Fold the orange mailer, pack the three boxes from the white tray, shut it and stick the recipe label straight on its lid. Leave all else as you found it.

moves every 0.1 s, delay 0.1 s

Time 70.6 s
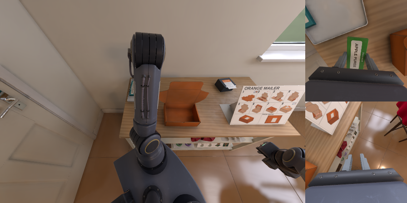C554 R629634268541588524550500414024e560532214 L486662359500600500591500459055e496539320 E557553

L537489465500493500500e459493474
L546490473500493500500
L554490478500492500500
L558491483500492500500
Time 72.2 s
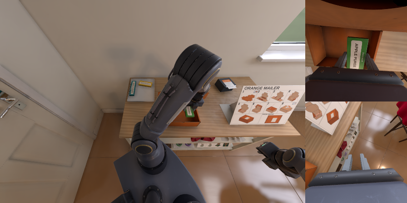C554 R629634268541588524550500414024e559532214 L564657344500600500600500499055e527541304 E557553

hold
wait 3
L498500500
hold
hold
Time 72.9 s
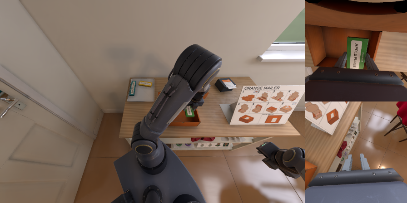C554 R629634268541588524550500414024e559532214 L564657344500600500600500499055e527541304 E557553

hold
L499519502
L499539504
L498547506
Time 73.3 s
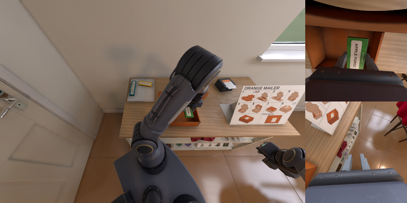C554 R629633268541588524550500414024e559532214 L563663345499600500600501499055e529543306 E557553

L498542505
L498532503500500499500
L500519500500500499513
L500508499
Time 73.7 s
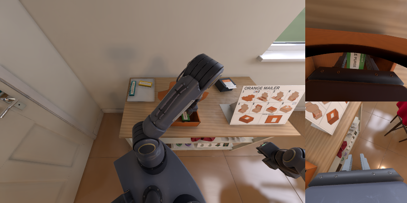C554 R629634268541588524550500414024e559532214 L563679347500600500600500499055e539552314 E557553

hold
hold
hold
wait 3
L499473498
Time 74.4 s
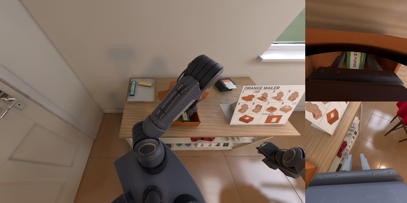C554 R629634268541588524550500414024e559532214 L563681347500600500600500499068e540554315 E557553

L498447497500499500506
L494439494
L485451493500497500500
L465469491500492500500
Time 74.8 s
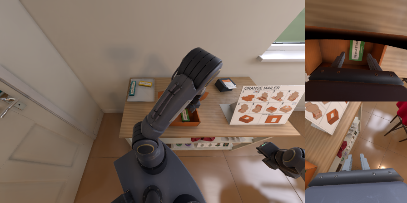C554 R629634268541588524550500414024e559532214 L562664346500600500600500499068e530544308 E557553

L446488489500488501500
L437498489500486501500
L436500490500485500500
L434502492500484500500
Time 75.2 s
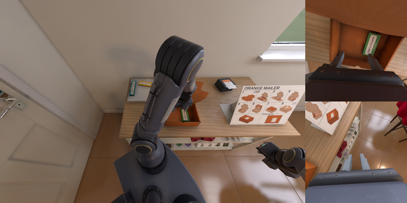C554 R629634268541588524550500414024e559532214 L543656342500600500599500515074e513535303 E557553

L435503494500483501500e461494498
L435504499500482501500e464497499
L436505504500481501500
L437505512500480501500
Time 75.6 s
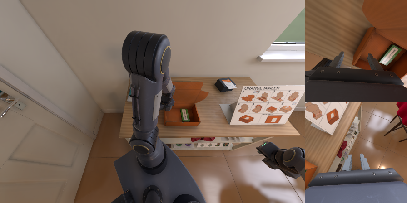C554 R629634268541588524550500414024e559532214 L515657340501600500592499539074e494532303 E557553

L442504519500479501500
L456502522500483501500
L472500521500488501500e506503512
L479500520501491501500e520503513
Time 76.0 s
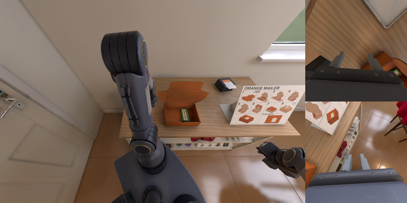C554 R629633268541588524550500414024e560532214 L492659347501600499578500563074e483534307 E557553

L481500520501491501500e523504515
L481499528500490501500e526508522
L479498543500487500500e528514532
L480498555501486500500e523520539
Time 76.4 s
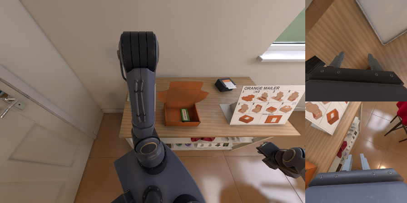C554 R629634268541588524550500414024e560532214 L484659357500600500567500574074e492536314 E557553

L485499560501486500500e519525541
L490500561500488500500
L495501562500489500500
L499503562501489500500
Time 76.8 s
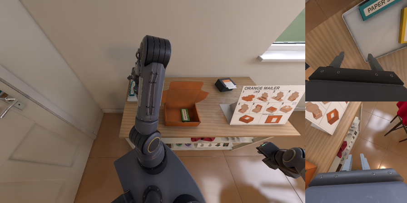C554 R629634268541588524550500414024e560532214 L477659383500600499551501586074e502546332 E557553

L502506561501489500500
L504508562501489500500
L505511561501490500500
L506513559501490500500
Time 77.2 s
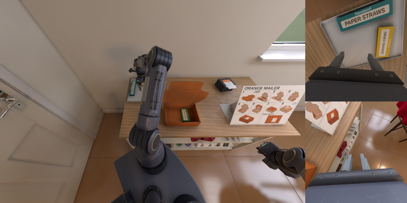C554 R629633268541588524550500414024e559532214 L478662410500600499536501593074e506564349 E557553

L507514553501491500500
L507512546502492500500
L505507529502495500500
L502501511
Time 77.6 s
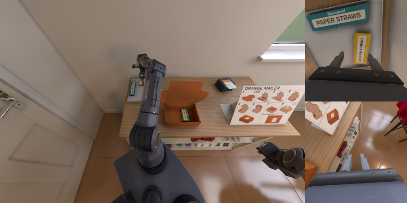C554 R629633268541588524550500414024e559532213 L481668433500600499524501597074e502587361 E557553

hold
L500498499
hold
hold
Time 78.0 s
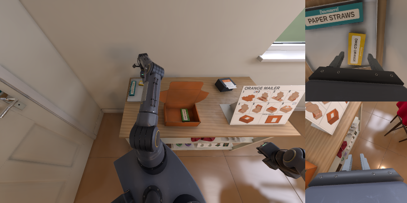C554 R629633268541588524550500414024e559532213 L481669436500600500522500598074e501590363 E557553

hold
hold
L501498499
L501498498
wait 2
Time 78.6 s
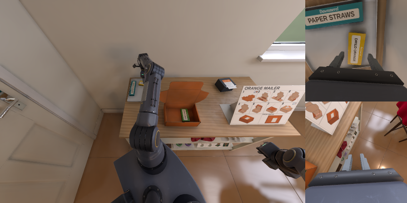C554 R629633268541588524550500414024e559532213 L482669436500600500522500597074e501589363 E557553

hold
L499511498
L499522498
L500526498
L500520499
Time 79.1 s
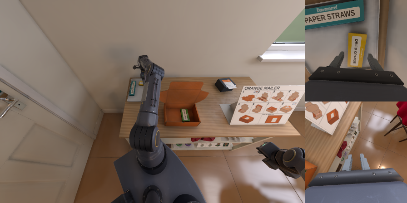C554 R629633268541588524550500414024e559532213 L481674435500600500522500597074e501592363 E557553

L500511498
L499503498
hold
L500499499500500500477
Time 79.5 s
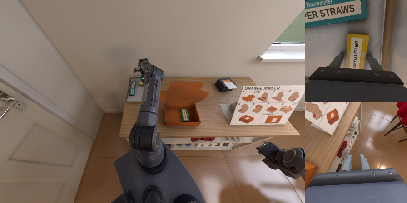C554 R629633268541588524550500414024e559532213 L481680435500600500522500597074e501595364 E557553

hold
hold
hold
hold
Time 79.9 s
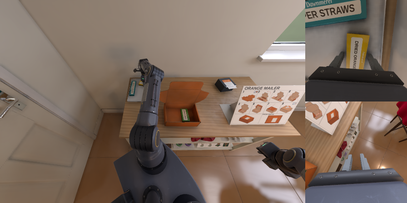C554 R629633268541588524550500414024e559532213 L481680435500600500522500597074e501595364 E557553

hold
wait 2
L499498499500500500492
hold
hold
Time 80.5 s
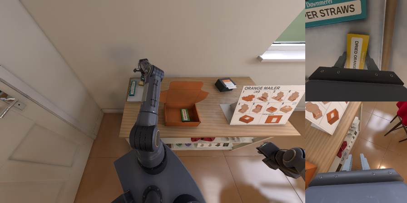C554 R629633268541588524550500414024e559532213 L481680435500600500522500597056e501595364 E557553

hold
L501482498
L501467494500501500500
L503470477500505500500e516464486
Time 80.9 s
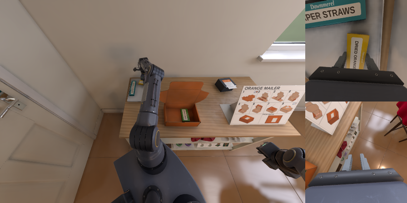C554 R629633268541588524550500414024e560532213 L482675435500600500522500597056e501593363 E557553

L506483459500509500500
L505492447500513500500
L501497442500517500500
L498498438499520500500
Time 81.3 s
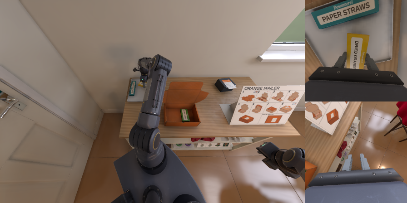C554 R629634268541588524550500414024e559532214 L483669418500600501537499593056e508575355 E557553

L496497437499521501500
L496495438500522501500
L496494438500523500500
L497492439499523500500
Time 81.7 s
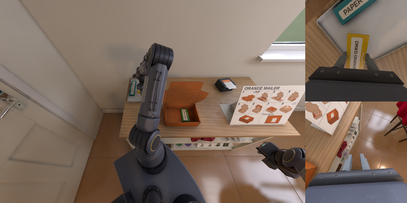C554 R629634268541588524550500414024e559532214 L482668391500600501564499577056e506556342 E557553

L499490440499524500500
L504487441499524500500
L509486441499524501500
L517486447500523501500
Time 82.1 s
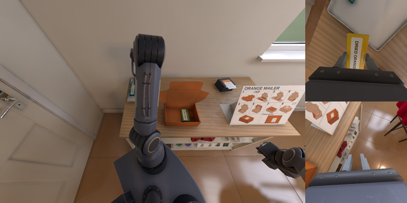C554 R629634268541588524550500414024e560532214 L483664366500600500587500549056e496542326 E557553

L525486453500522500500e456484457
L533487460499520500500e449493467
L542488468499517500500
L550490477500515500500
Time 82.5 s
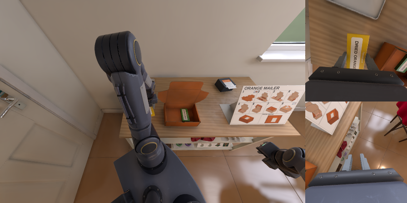C554 R629633268541588524550500414024e560532214 L495659347500600500598500519056e479535309 E557553

L554493485500511500500
L557495492500508500500
L560497498500506500500
L560499503500504499500
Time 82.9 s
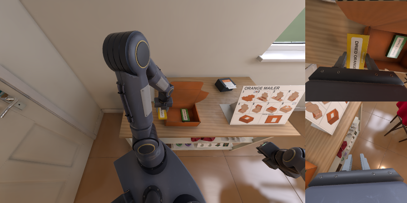C554 R629634268541588524550500414024e560532214 L519656342499600500600501504056e484534309 E557553

L560501505500504499500
L549501505
L527501503500501499500
hold
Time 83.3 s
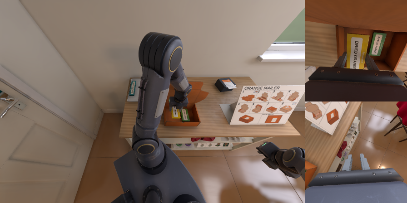C554 R629634268541588524550500414024e559532214 L540657343499600500600501499056e504536311 E557553

hold
hold
L500499500
hold
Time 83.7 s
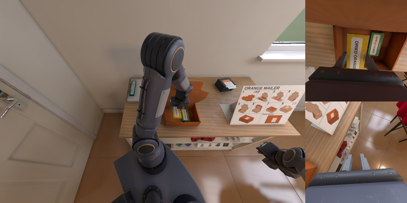C554 R629634268541588524550500414024e559532214 L541657344500600500600500499056e506536311 E557553

L500508501
L500527503
L501542505
L500547505
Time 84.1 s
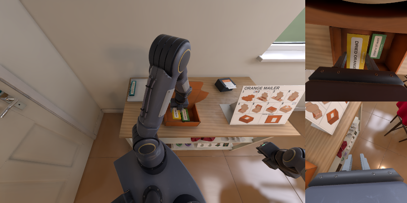C554 R629634268541588524550500414024e559532214 L542665345499600500600501499056e511538314 E557553

L500539504
L500526501
L500513500500500499514
L499505499
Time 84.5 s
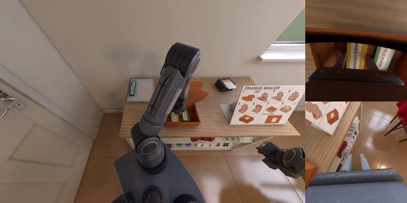C554 R629634268541588524550500414024e559532214 L542680346500600500600500499056e523548323 E557553

hold
hold
hold
hold
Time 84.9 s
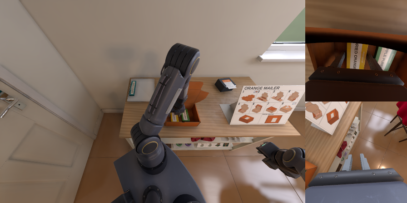C554 R629634268541588524550500414024e559532214 L542681346500600500600500499070e523549325 E557553

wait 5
L500500500
hold
hold
L499499499
L499496499
L500476498
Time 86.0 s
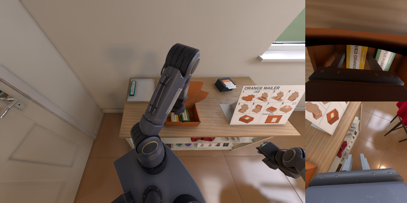C554 R629634268541588524550500414024e559532214 L542681346500600500600500499070e524549325 E557553

L500453497500500500487
L496443496
L488449496
L470469498
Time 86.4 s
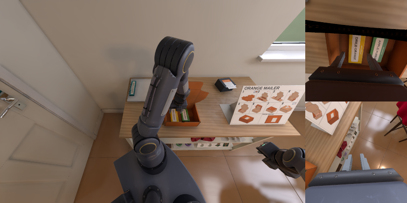C554 R629634268541588524550500414024e559532214 L541664345501600500600499499063e512539316 E557553

L450488500
L440500501
L438503502
L439504505
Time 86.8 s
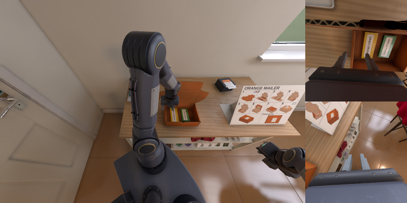C554 R629634268541588524550500414024e559532214 L523657345501600500600499499057e492535311 E557553

L440505508
L440508513
L443509518
L447511527
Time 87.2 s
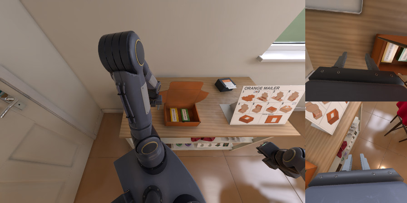C554 R629633268541588524550500414024e560532214 L498659349501600500600499499057e481535310 E557553

L452513536
L461513545
L470511550501500501500
L475508553
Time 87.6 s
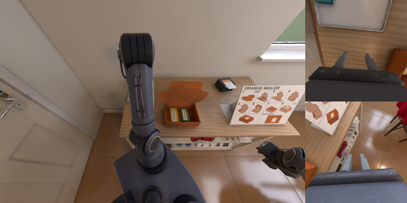C554 R629634268541588524550500414024e560532214 L477664364500600499600500499057e489540324 E557553

L477505556
L478502557
L477501556
L476500555
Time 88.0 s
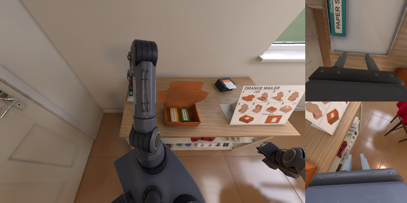C554 R629634268541588524550500414024e560532214 L467667388500600500600500499057e491552340 E557553

L474500553
L474502552
L475503550
L484502533
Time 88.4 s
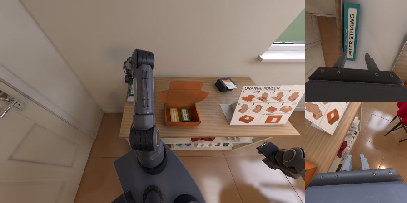C554 R629633268541588524550500414024e560532214 L456668412500600499600500499057e487568353 E557553

L493500513
hold
hold
hold
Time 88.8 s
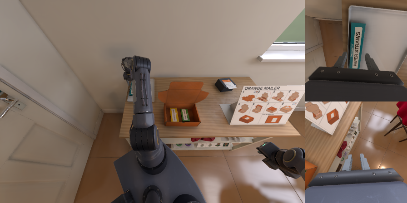C554 R629633268541588524550500414024e560532213 L452669421500600500600500499057e484577358 E557553

hold
L500511499
L501522499
L501522499
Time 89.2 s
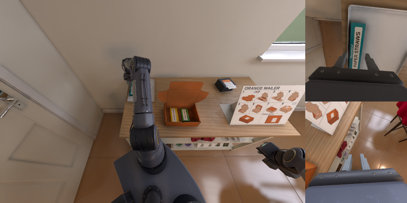C554 R629633268541588524550500414024e560532214 L452673421500600500600500499057e484577358 E557553

L501513499
L505505498
L509501498
L508500499
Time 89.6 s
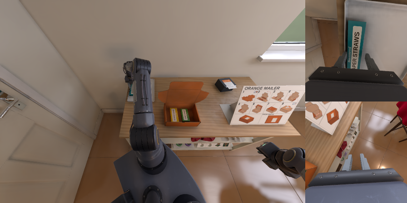C554 R629633268541588524550500414024e560532214 L454678421500600500600500499057e484581360 E557553

L503502499
L501504499
L501505499
L500503499
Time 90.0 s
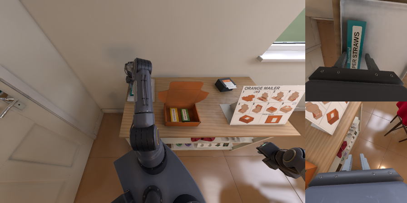C554 R629633268541588524550500414024e560532214 L455680421500600500600500499057e485581360 E557553

hold
hold
L500498499500499500481
hold
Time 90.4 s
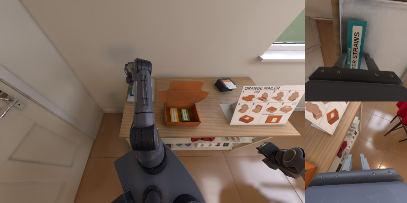C554 R629633268541588524550500414024e560532214 L455680421500600500600500499057e485582360 E557553

hold
hold
hold
hold
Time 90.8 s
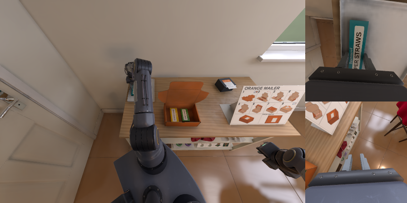C554 R629633268541588524550500414024e560532214 L455680421500600500600500500043e485582360 E557553

hold
L500499499500500500491
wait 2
L500482497
L502467494500502499500e505479490
L508470480500510499500
L514483464500519500500
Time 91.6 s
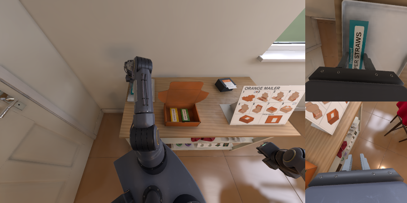C554 R629633268541588524550500414024e560532213 L456673420500600500600500499043e486577358 E557553

L517489452500523500500
L516491446500523500500
L514491442499524500500
L512491443499523500500
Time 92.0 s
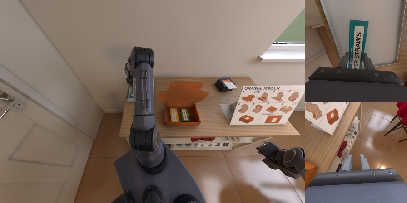C554 R629634268541588524550500414024e560532214 L462668402500600501595500468043e488559346 E557553

L513490442499523500500
L515489443500523500500
L518489445500524500500
L521489447499525500500
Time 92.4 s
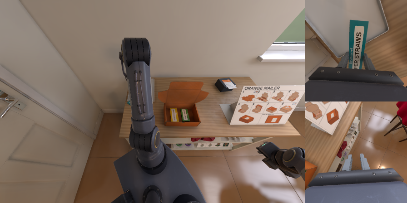C554 R629633268541588524550500414024e560532214 L468664378500600501578500438043e484545330 E557553

L526489452499524500500
L532488455500524500500
L539489459500524500500
L544491464499522500500
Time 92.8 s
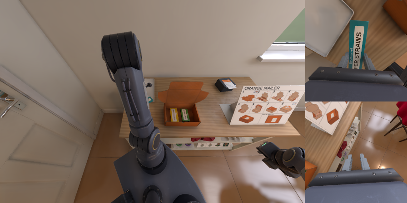C554 R629634268541588524550500414024e560532214 L480660357500600501550501414043e478536312 E557553

L549493471499519500500
L553494478500517500500
L556495484500515500500
L557497488499512500500
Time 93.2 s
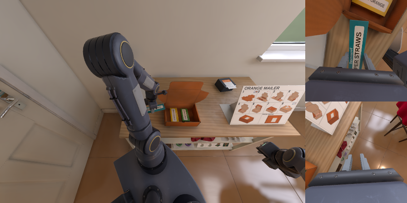C554 R629633268541588524550500414024e560532214 L501656344500600501522501402043e474535306 E557553

L557498494499510499500
L557499497500508499500
L559501500500506499500
L558502503500504499500
